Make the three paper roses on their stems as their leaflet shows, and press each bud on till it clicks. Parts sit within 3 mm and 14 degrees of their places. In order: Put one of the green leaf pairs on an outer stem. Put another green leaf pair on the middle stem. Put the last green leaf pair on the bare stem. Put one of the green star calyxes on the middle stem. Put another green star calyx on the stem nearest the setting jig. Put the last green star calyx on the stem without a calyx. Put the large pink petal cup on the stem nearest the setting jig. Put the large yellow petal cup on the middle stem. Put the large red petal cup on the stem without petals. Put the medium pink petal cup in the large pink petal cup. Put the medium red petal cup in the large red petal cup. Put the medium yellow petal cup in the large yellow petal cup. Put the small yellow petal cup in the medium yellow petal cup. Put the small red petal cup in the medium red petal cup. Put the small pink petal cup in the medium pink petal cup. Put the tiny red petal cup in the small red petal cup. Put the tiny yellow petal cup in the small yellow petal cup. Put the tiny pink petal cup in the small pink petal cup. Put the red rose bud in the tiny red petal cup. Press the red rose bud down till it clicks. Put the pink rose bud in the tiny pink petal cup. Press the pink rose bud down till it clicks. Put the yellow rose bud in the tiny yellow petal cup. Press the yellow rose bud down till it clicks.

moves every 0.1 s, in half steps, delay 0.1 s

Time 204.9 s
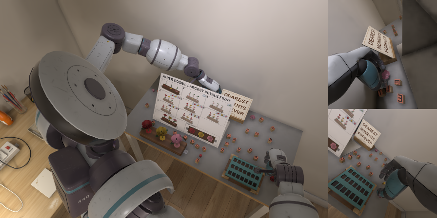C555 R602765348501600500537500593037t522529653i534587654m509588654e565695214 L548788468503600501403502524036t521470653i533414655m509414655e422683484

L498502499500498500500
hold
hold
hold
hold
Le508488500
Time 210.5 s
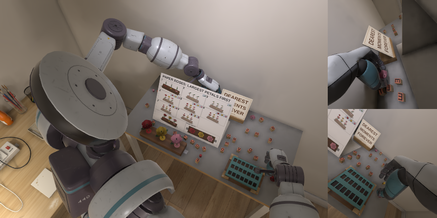C555 R602765347501600500537500593037t522529653i534587654m509588654e565695214 L546786470503600503403502526032t522469653i534417655m509417655e423676485

L409502555e406508506
L408506553502500501500e409508503
L408504551e410506499
L407500548e408506494
L403494547500502500500e404506491
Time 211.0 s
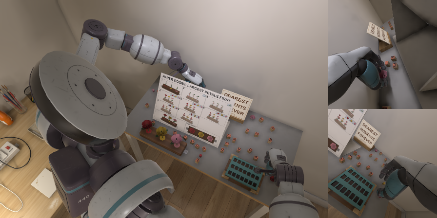C555 R602765348501600500537500593037t522529653i534587654m509588654e565695214 L523786483504600505404502528032t522469653i534417655m509417655e399677486

L401484536498502499500e399500487
L397480526496502501500e402496484
L403468522496502501500
L403466522495502503500
L400468519495504503500
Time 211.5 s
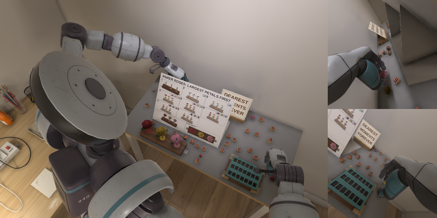C555 R602765348501600500537499593037t522529653i534587654m509588654e565695214 L497782492504600504405503530032t522469653i534417655m509417655e373677482

L401466515495504503500
L401464500495504503500
L404462484497506503500
L411464470497508503500
L421466465497508503500
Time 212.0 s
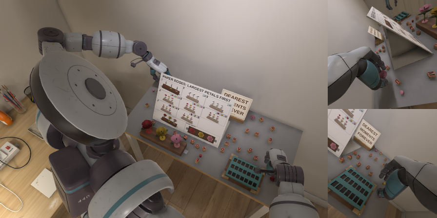C555 R602765348501600500537499593037t522529653i534587654m509588654e565695214 L472773493503600501406503533032t522469653i534417655m509417655e349675473

L443476469497506501500
L465486478497504501500
L487494489
L497498497499502502500
hold
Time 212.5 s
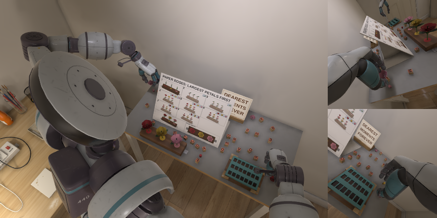C555 R602765347501600500537500593037t522529653i534587654m509588654e565695214 L458767486503600499407503537032t522469653i534417655m509417655e336674465

hold
hold
R508500496500498500500t500502500i500499500 L499494496
R519506491500496500500t500505500i500496500m500496500 L495488490500502500500
R536532486503490499500 L487482475500508500500
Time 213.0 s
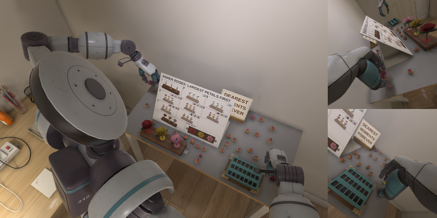C555 R602765347501600500536500593037t522529653i534586654m509588654e565695214 L458767486502600500408502538032t522469653i534417655m509417655e336674465

R545562483504486499500t500504500i500496500 L478480455498512499500
R546578481504486499500i500497500m500496500 L469482425498520499500
R541574484504488499500t500499500i500501500m500501500 L464482403500528500500
R526556489503490499500t500499500i500501500m500501500 L468486389500534500500
R512538495t500501500i500499500m500499500 L480490385497538501500
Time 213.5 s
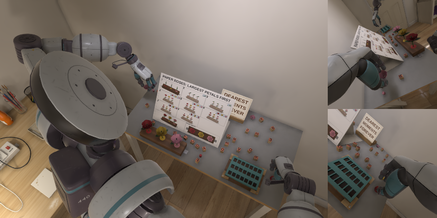C555 R613779344501600503526497597027t522534653i534581654m509582654e565699215 L453762472503600499414503550032t522469653i534417655m509417655e329673460

R504522499t500501500i499500500m500500501 L498494388497540501500
R499514502 L515496398497540501500
Ri499500500m500500501 L538498411497540501500
R500504500t500501500i500498500m500497500 L556498423497540501500e584506560
Ri501501500m500499499 L575498434497540501500e614500572
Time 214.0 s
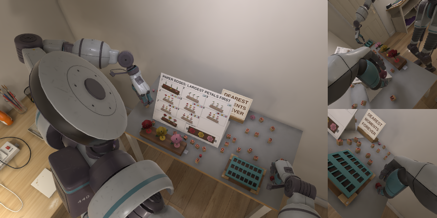C555 R614785343502600503524496597028t522535653i533582654m509583655e565702216 L453760445502600499436502576032t522469653i534417655m509417655e333673463

Ri501501500m500499499 L589496438498542499500e636496574
Rt499499500i500501500m500499500 L591498432498544499500e652500569
Rt499500500 L587498425498546499500e653502559
Ri500499500 L580496414498544499500e655504547
L573498408498542499500e657504535
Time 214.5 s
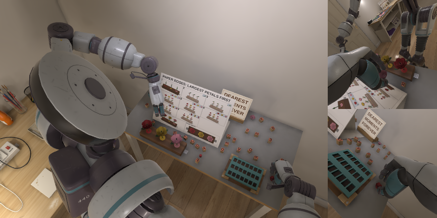C555 R614785343502600503524497597026t521535653i534582654m509581654e565702216 L475760427501600497469503595032t522469653i534417655m509417655e367673480

L569498402498540499500e656506524
R500498500 L565498399498536499500e653508513
L557502399498532499500e644510503
L547504406500526500500e630510495
Ri500501500 L532508431500518500500e592508493
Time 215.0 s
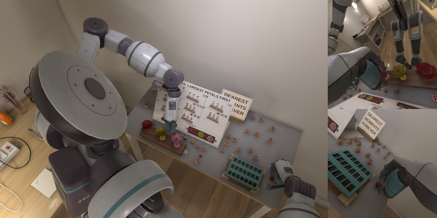C555 R614785343502600503524497597025t521535653i534582654m509581655e565702216 L492759402499600496503504600032t522469653i534417655m509417655e408675486

L518510455499510497500
L506510481
L499512496
hold
hold
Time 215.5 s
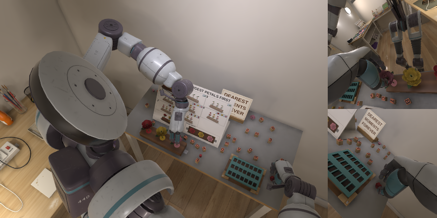C555 R614785343502600503524497597026t521535653i534582654m509581655e565702216 L497762391499600496512504599032t522469653i534417655m509417655e422677485

hold
hold
hold
hold
R500508500i500498500 L498504499
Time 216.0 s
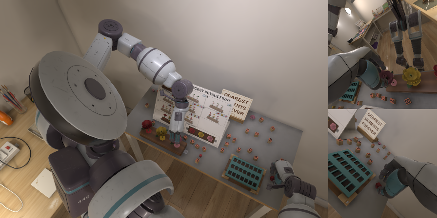C555 R614785343502600503524497597026t521535653i534582654m509581655e565702216 L497762391499600496512504599032t522469653i534417655m509417655e421678485

R500516500i500501500m500499500 L498508499
R500522500i500501500 L500510500
R502522501t500501500i500501500 L500512500
R502522501 L500514500
R500520500 L500516500
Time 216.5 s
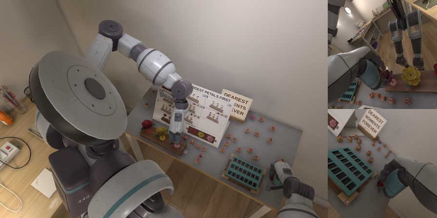C555 R614790343501600503524497597025t521536653i534583654m509580655e565703217 L497765391499600496512504599032t522469653i534417655m509417655e421679485

R500516500 L500510500
R500512500
R500506500
hold
hold
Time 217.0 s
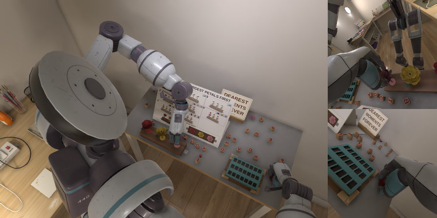C555 R614793343502600503524496597025t521536653i534583654m509580655e565705218 L497766391499600496512504599032t522469653i534417655m509417655e422680484

Rm500499500
Rt500504500i500496500m500496500
Lt500501500i500499500m500499500
Rt500501500i500496500m500499500
Rt500498500i500499500 Lt500502500i500498500m500498500
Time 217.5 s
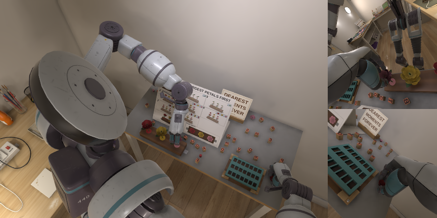C555 R614793343502600503524497597020t521538653i534580654m509577655e565705218 L497766391499600496512504599032t522469653i534416655m509417655e422680484

Rt500501499i500501500m500499499 Lt500503500i500497500m500496500
Lt500502500i500497500
Rm500499500
hold
Rt500501500
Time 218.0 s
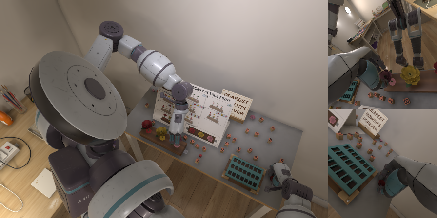C555 R614793343502600503524497597021t522538653i534580654m509578655e565705218 L497766391499600496512504599039t521472653i534413655m509413655e422680484

hold
hold
R500492500 L500488500
R500482500 L501474504500498500500
R498466499501498498500 L504458526500492500500e475472505
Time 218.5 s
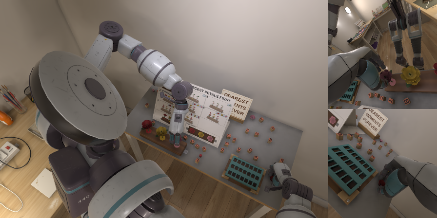C555 R614792343502600503524497597021t522537653i534580654m509578655e565705218 L497765391499600496512504599039t521472653i534413655m509413655e421680484

R489452501500496500500 L507446552499486502500e456464507
R472436504500492500500 L510438581500478500500e431466507
R451426508500490500500 L511438598500472500500e418468506
R422432513500488500500 L510440608500468500500e415470503
R402440519499484502500 L509438610502464501500e414472500
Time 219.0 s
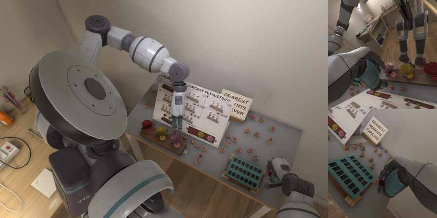C555 R607777344502600503518496598021t522537653i534580654m509578655e564699214 L499750409500600495494505600039t521472653i534413655m509413655e408672486

R387454525499482502500 L506440607502462501500e417476497
R384460528501480503500 L505440604502460501500e425478493
R380468534501478503500 L505442602502460501500e429478492
R382472536499476502500 L504440602502458501500e434480490
R380480540499476502500 L502444599500458500500e438484489
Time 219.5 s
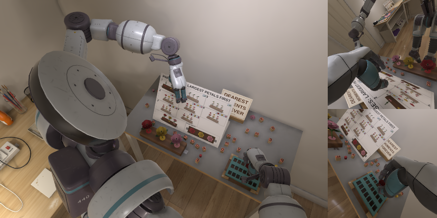C555 R578766351502600504501496600021t522537653i534580654m509578655e563694212 L500735436501600496461504592039t521472653i534413655m509413655e387666485

R384478543499474502500 L502442601500456500500e441482488
R382486542499474502500 L499454602502456501500
R384486543499474502500e520544550 L499468604502458501500
R385486545499474502500m500498499 L496494599502460501500
R386486550499474502500 L493524594502462501500
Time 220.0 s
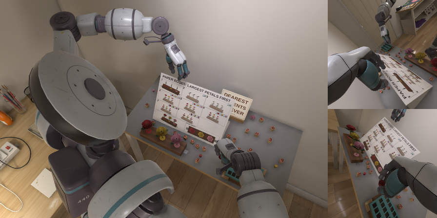C555 R548762361501600504479497598021t522537653i534580654m509578655e567704220 L500723463502600496429504570039t521472653i534413655m509413655e374662482

R386490550499474502500 L490556585503464499500
R387488552500474500500 L489574576503464499500
R387488552502472501500 L486592565503462499500e475518492
R386490554501474503500m500499500 L486604558503462499500e477518493
R388490557499474502500 L486612552503464499500e483522495
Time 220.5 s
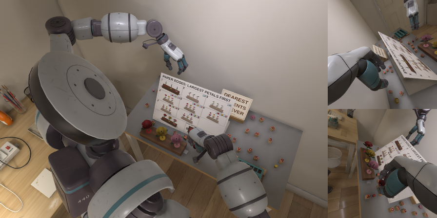C555 R519759374500600504457496590021t522537653i534580654m509577654e572720242 L497740483503600498410503543039t521472653i534413655m509413655e366667480

R387492559499474502500 L483618547502466501500e490526497
R390492562500476500500 L484620545503470499500e498526499
R390494562500478500500e492548644 L485624541503474499500e506526502
R390494564500478500500e485540648 L486622538501484498500e515530505
R392494569500478500500 L488612530501492498500e522534505
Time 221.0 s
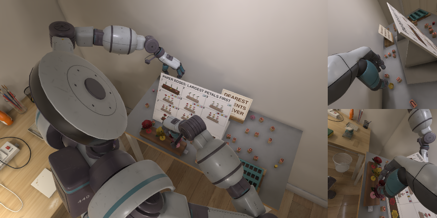C555 R490757390499600503439497579021t522537653i534580654m509577655e572736277 L493769495502600499401503517039t521472653i534413655m509413655e365673480

R394498571502480501500 L491586520503498499500e520528504
R395500574502482501500 L495558509e515516505
R403506568500486500500 L497534501e510512503
R419510563502488501500 L501516498
R448514544502492501500 L501506498
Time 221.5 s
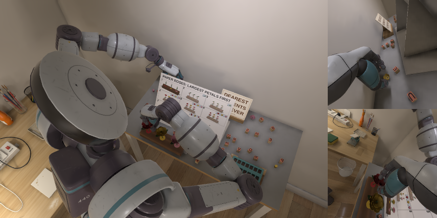C555 R464758408499600503427498568021t522537653i534580654m509577655e562744314 L491786499503600499401503515039t521472653i534413655m509413655e370679481

R471522524
R493520510
R499514502
R503508499
hold
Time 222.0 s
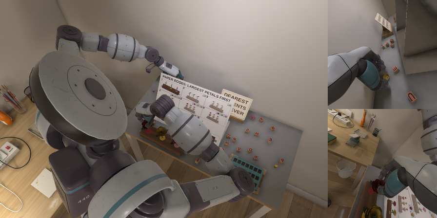C555 R459762413499600503425497566021t522537653i534581654m509577655e557746322 L492787499503600500401503515039t521472653i534413655m509413655e370679481

hold
hold
R500500500
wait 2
R499504502500494500500 L500508500t500495500i500504500m500504500
R501506503499490502500 L501516503t500493500i500506500m500506500
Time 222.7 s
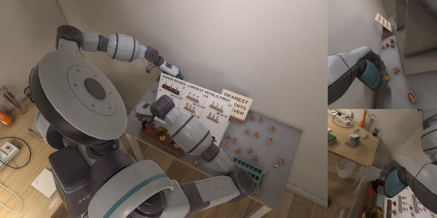C555 R459762413498600503425497566021t522537653i534581654m509577655e557746322 L491787499503600500401503515039t521472653i534413655m509413655e370679481

R501508503499492502500 L501522503i500506500
R502508501 L499522502t500498500i500501500m500501500
R500508500 L499522497500498500500t500499500i500501500m500501500
R498508499 L499520497i500501500
L500516500
